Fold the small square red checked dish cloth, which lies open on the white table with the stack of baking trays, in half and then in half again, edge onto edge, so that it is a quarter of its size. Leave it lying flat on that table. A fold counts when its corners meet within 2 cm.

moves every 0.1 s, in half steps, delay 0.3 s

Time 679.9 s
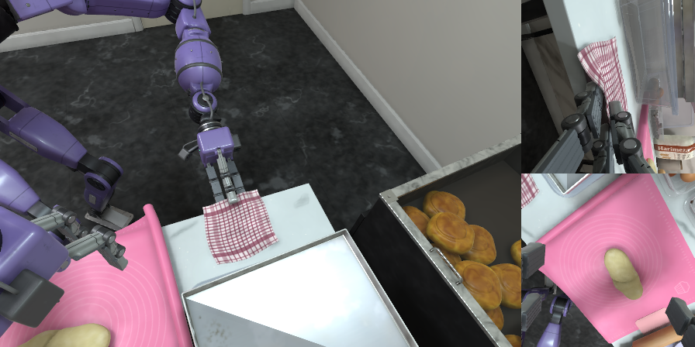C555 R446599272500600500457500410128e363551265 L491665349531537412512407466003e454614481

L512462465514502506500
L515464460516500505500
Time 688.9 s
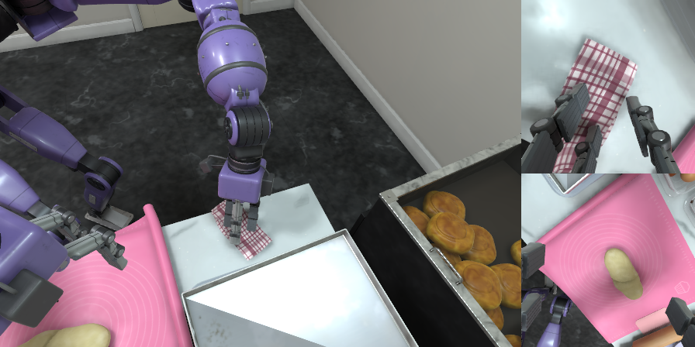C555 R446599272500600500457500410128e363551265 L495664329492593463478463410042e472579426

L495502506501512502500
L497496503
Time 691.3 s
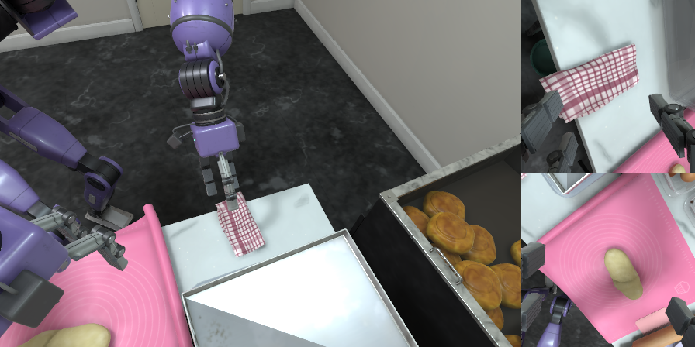C555 R446599272500600500457500410128e363551265 L489652343519582446527443423090e468565451

L491528532470500491500e475570573
L494524521474500491500e476568558
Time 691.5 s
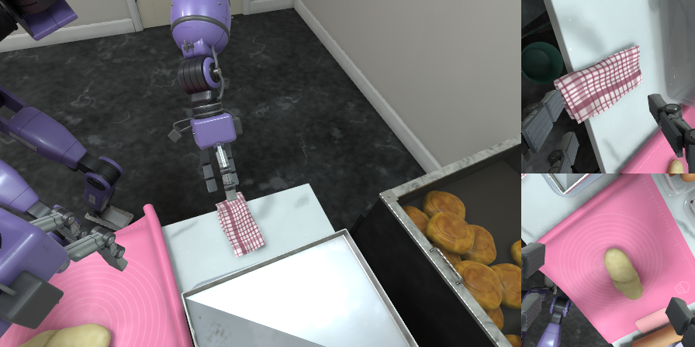C555 R446599272500600500457500410128e363551265 L487656351523571434524430433075e464573466

L495522516476500491496e475576548
L496522514478500490500e473578542
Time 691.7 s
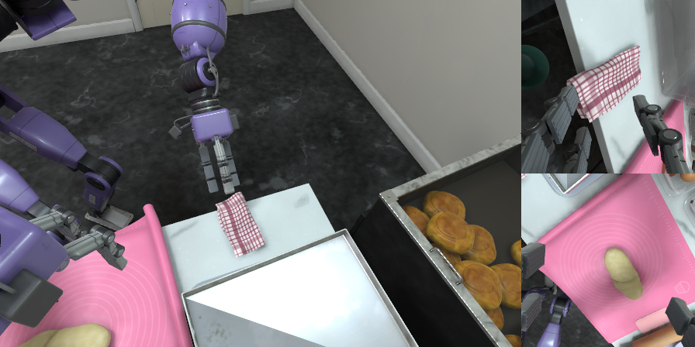C555 R446599272500600500457500410128e363551265 L487658355525565428522424439057e463577471

L497524509479500492500e472578538
L496522508479500494500e465588536
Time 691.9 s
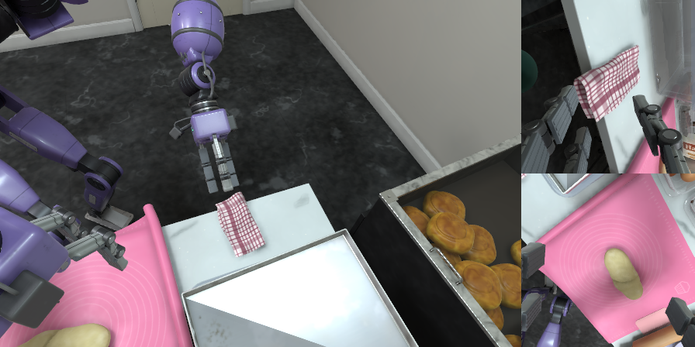C555 R446599272500600500457500410128e363551265 L486660356527557422519418447055e460585477

L495524506479502492500e455604537
L498524507476500491500e442620535
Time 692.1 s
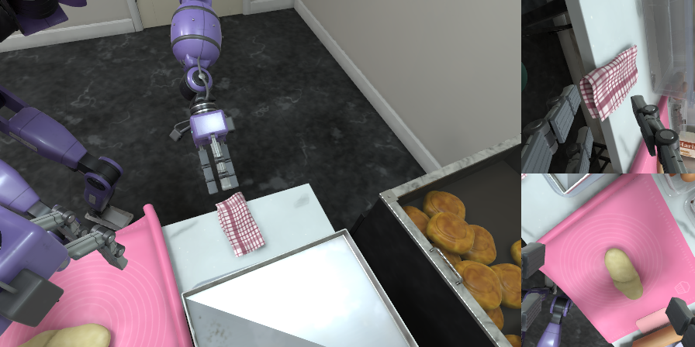C555 R446599272500600500457500410128e363551265 L485664358529548417516412455053e456597484

L500526506476498491497e428630531
L505528496476498491500e422640512
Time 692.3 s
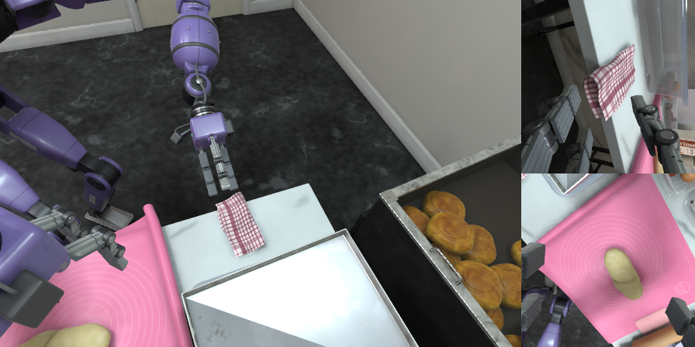C555 R446599272500600500457500410128e363551265 L485665358530542414514409460053e454602486

L512528477474498491495
L516520464479498492500
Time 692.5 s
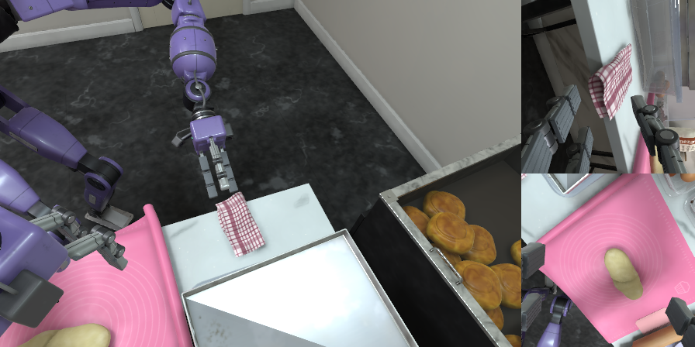C555 R446599272500600500457500410128e363551265 L484668359531534411511406468053e448614490

L516508457491498497485
L510498465
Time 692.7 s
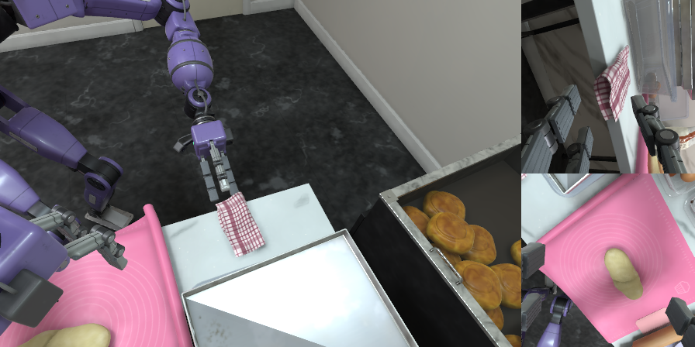C555 R446599272500600500457500410128e363552265 L486672357532522408507402479050e436636490

L505494482500500500481
L501494496
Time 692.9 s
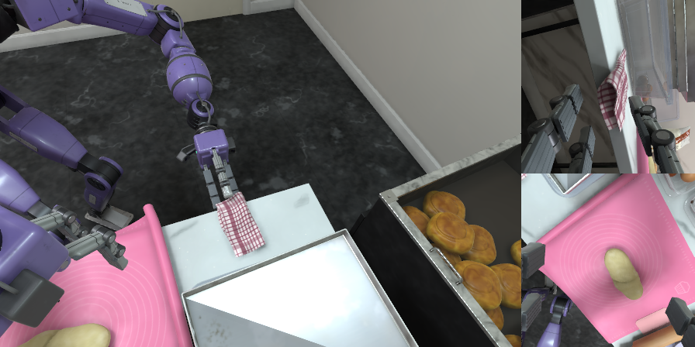C555 R446599272500600500457500410128e363552265 L487673354533518407506402483046e434641488

L500494500500500500480
L500494500
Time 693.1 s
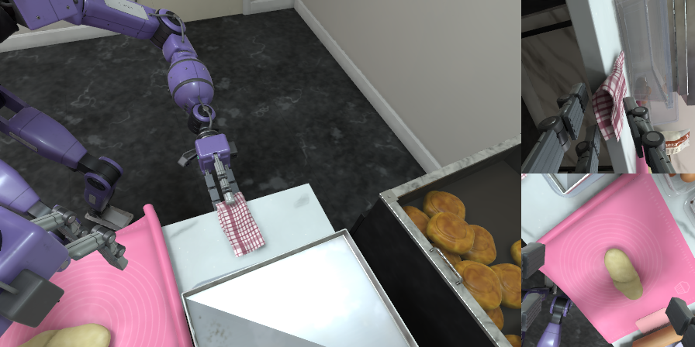C555 R446599272500600500457500410128e363551265 L488672351533517407506402484033e436643484

hold
L500500500
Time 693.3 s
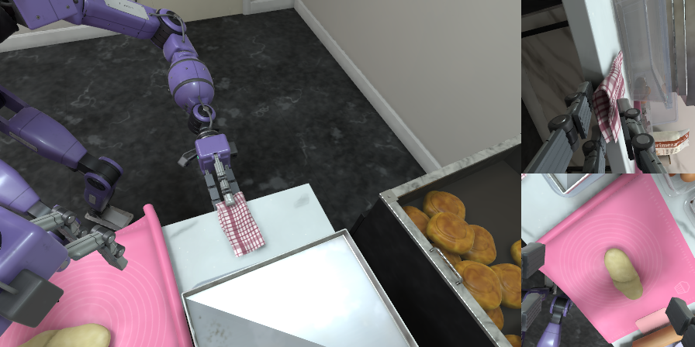C555 R446599272500600500457500410128e363551265 L488672351533517407506402484019e436642484

hold
hold
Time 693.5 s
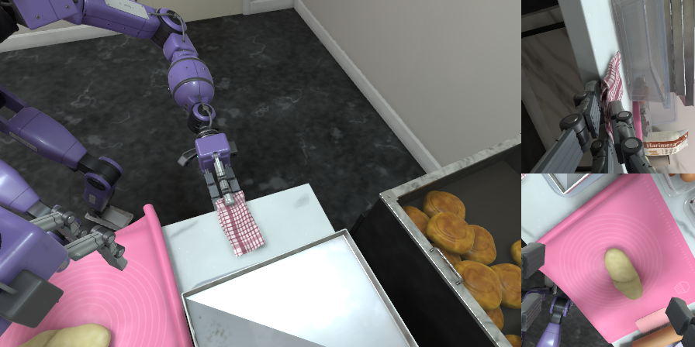C555 R446599272500600500457500410128e363551265 L488671350533517407506402484006e437642484

L499498498503500501500
L499486496512500505500
L499476496523500507500
L502470493528500510500e586364486
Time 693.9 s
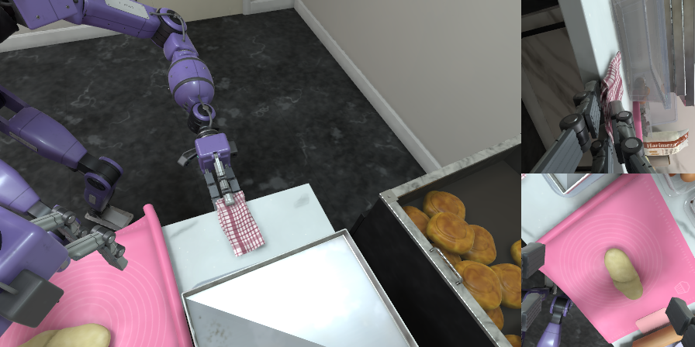C555 R446599272500600500457500410128e363551265 L488671350533517407506402484006e437642484

L507470489528500510500e573372473
L510466484526502509500e560384464
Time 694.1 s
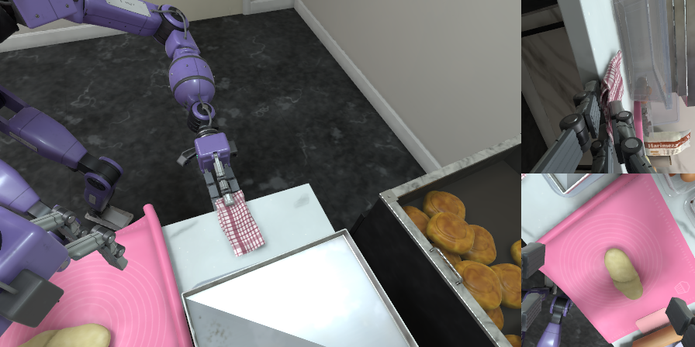C555 R446599272500600500457500410128e363552265 L488670350533521408507402480006e441636484

L510462480523500507500e549396457
L511462474521500506500e542410453
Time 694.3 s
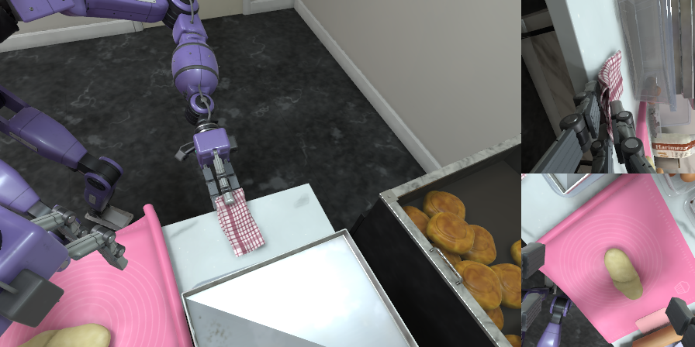C555 R446599272500600500457500410128e363552265 L488666349532532411511405470006e450622483

L511462467519500507500
L512464465519500509500
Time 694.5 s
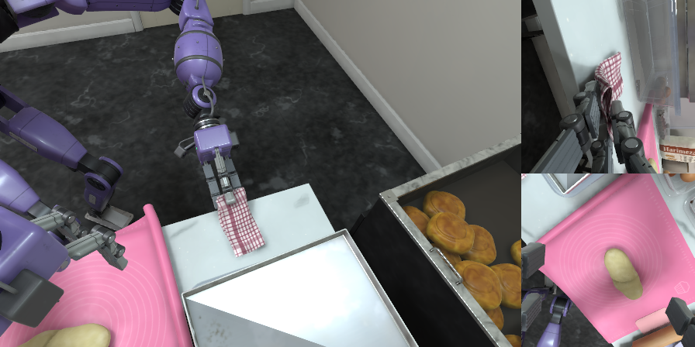C555 R446599272500600500457500410128e363551265 L489663347531541414514409461006e457610479

L512468465519500507500
L507480477512500505500
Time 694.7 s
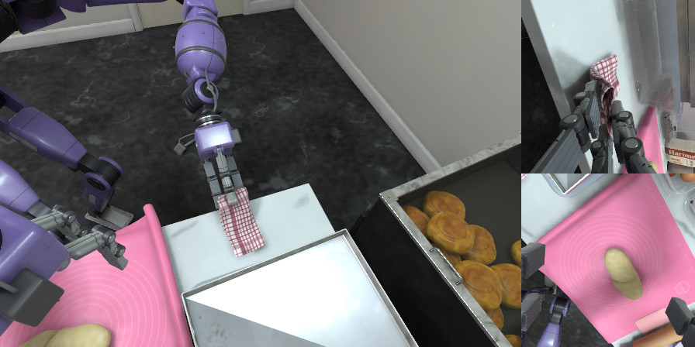C555 R446599272500600500457500410128e363551265 L490659345530548418516412455006e461600474

hold
hold
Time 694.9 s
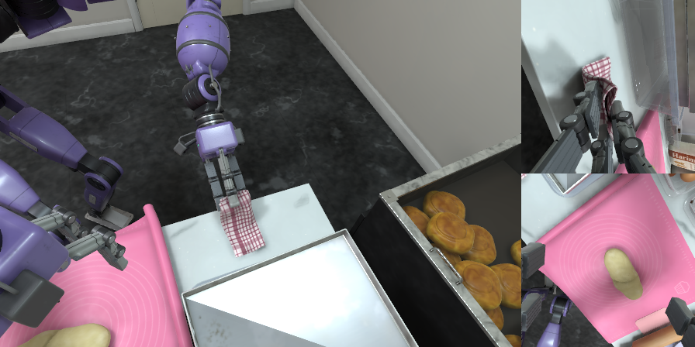C555 R446599272500600500457500410128e363552265 L492655341529555421519416449006e465592468

hold
hold
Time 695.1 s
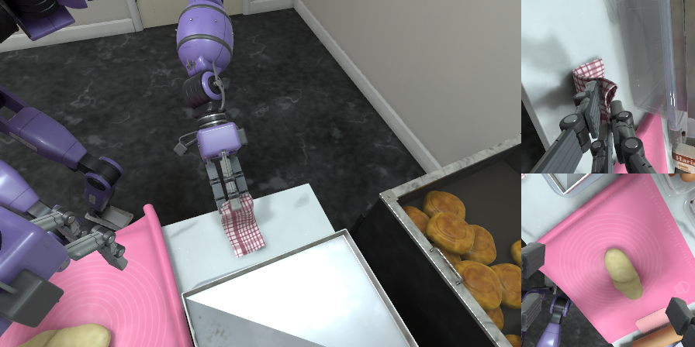C555 R446599272500600500457500410128e363552265 L493652338528559424520419444006e467587464

L507496481509500503500
L513494467519498507500
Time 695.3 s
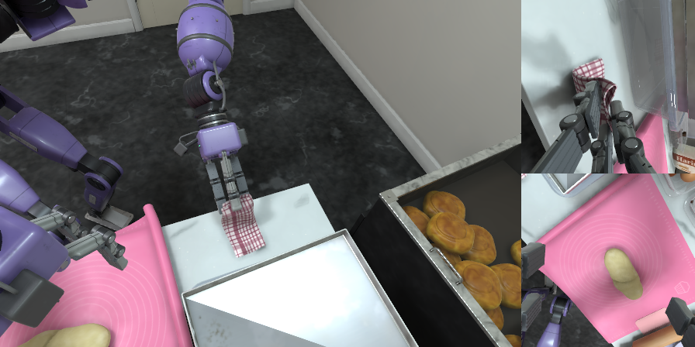C555 R446599272500600500457500410128e363552265 L493652338527559424520420444006e467586463

L515500460523498507500e517448421
L512514465526500509500
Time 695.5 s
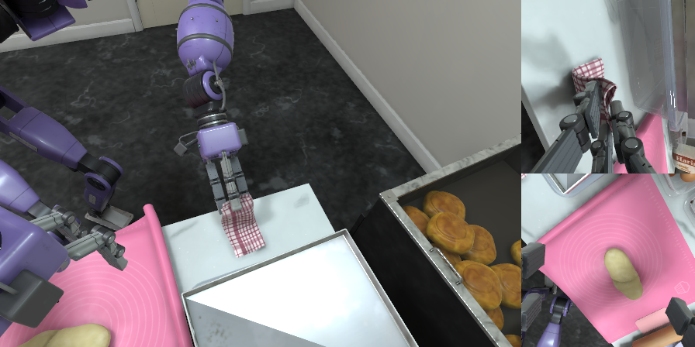C555 R446599272500600500457500410128e363552265 L493652337527562426521421442006e468585461

L511522469528500510500
L511530474530498509500
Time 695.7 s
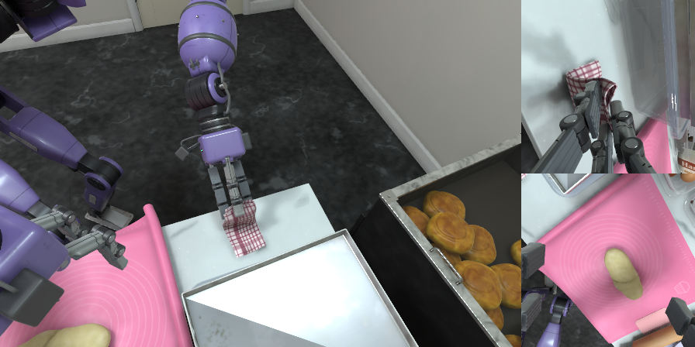C555 R446599272500600500457500410128e363552265 L495652333526567430524426438006e469582457

L506530479530498509500
L504526486529500512500
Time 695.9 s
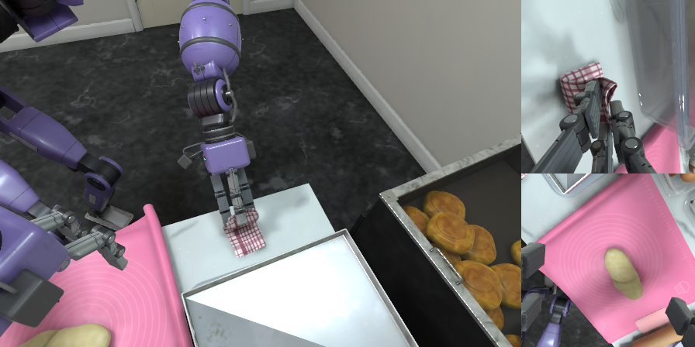C555 R446599272500600500457500410128e363552265 L496655329522576439527435429006e471576444

L502522493529500512500
L501518496526500511500
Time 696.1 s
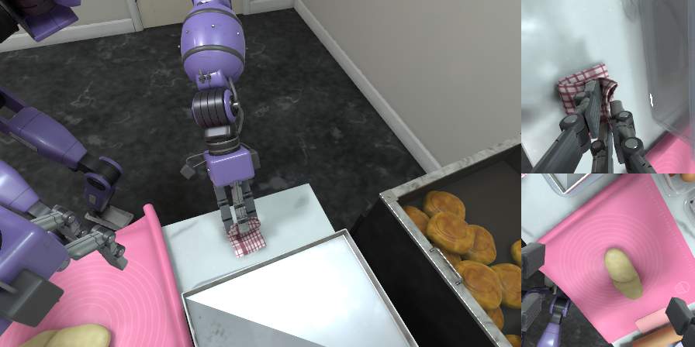C555 R446599272500600500457500410128e363552265 L497658327520583449529445422006e471575435

L501514496526500509500
L501512497523500507500
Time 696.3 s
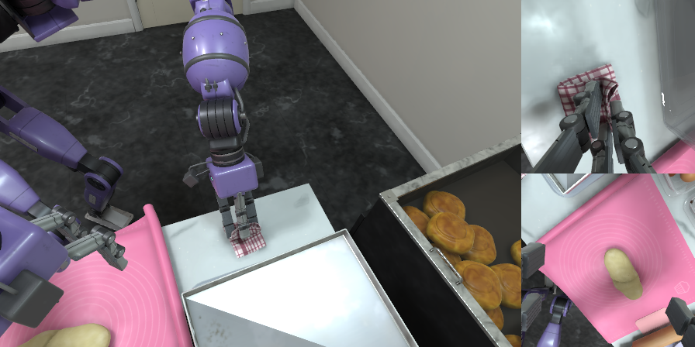C555 R446599272500600500457500410128e363552265 L498661326515590458531455416006e471575429

L499508498516500505500
L500506500509500503500
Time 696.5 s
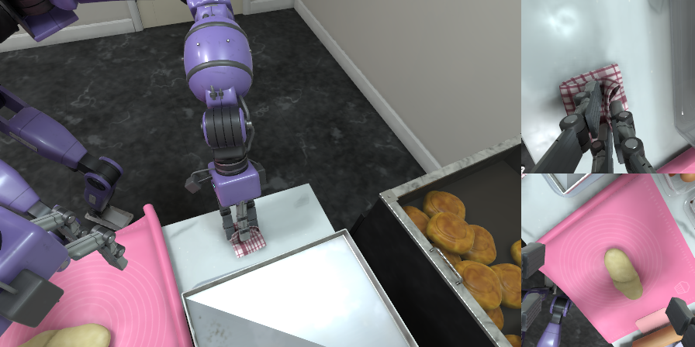C555 R446599272500600500457500410128e363552265 L498662325513593465533463413006e471576426

L500502500504500501500
L500502500
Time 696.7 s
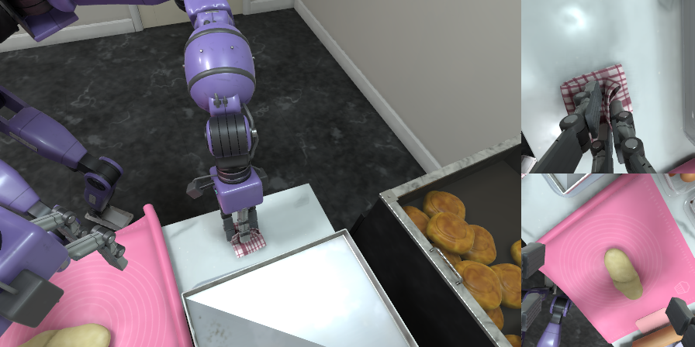C555 R446599272500600500457500410128e363552265 L498663325510596473533471410006e471576420

hold
hold
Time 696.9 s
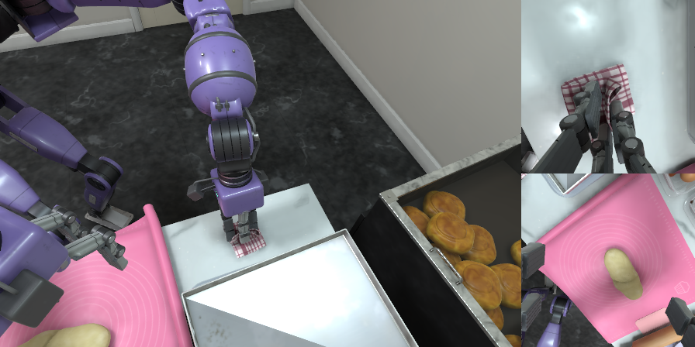C555 R446599272500600500457500410128e363552265 L498664325509597475534474409006e470577417

hold
hold
L503502501
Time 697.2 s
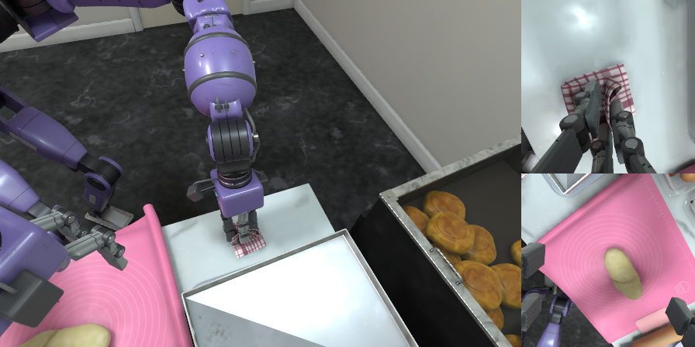C555 R446599272500600500457500410128e363552265 L498664325509597475533474409006e470577417

hold
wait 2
L501496496
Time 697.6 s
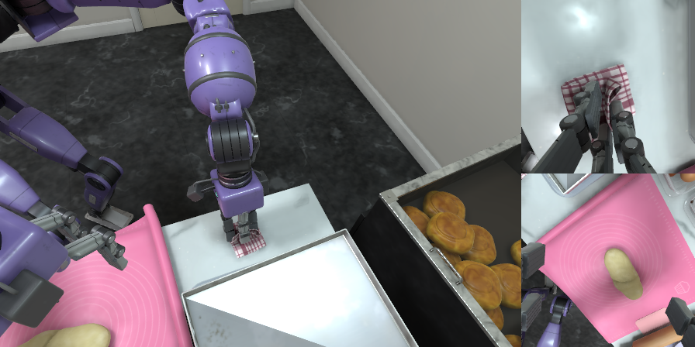C555 R446599272500600500457500410128e363552265 L498664325509597475534474409006e470577417

L503494489
L505498488
